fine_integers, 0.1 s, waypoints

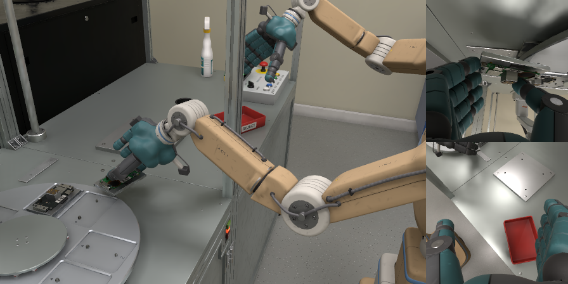R 601 -345 252, 44 52 -73, 72 -69 -5, 156, tips 0 -96 181, 43 93 184, 14 93 184, -14 93 184, -43 93 184. L 828 111 99, 74 -7 -66, 0 99 -11, 56, tips 0 42 180, 43 -39 183, 14 -39 183, -14 -39 183, -43 -39 183. Camera 295 903 665, 30 -83 -47, -94 -34 1
60134,-34548,25211,-24474,-10255,-9337,15640,0,-9587,18061,4273,9287,18367,1425,9287,18367,-1424,9287,18367,-4273,9287,18367,82845,11133,9860,-614,22989,-1244,5577,0,4219,17982,4273,-3941,18337,1424,-3937,18336,-1424,-3937,18337,-4273,-3937,18336

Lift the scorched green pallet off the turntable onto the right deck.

60192,-34563,25278,-24496,-10255,-9368,15640,0,-9581,18064,4273,9284,18368,1424,9284,18368,-1424,9284,18368,-4273,9284,18368,78574,5308,8860,4136,22865,-3827,4164,0,3187,17783,4273,-3445,18241,1424,-3409,18261,-1424,-3409,18261,-4273,-3409,18261
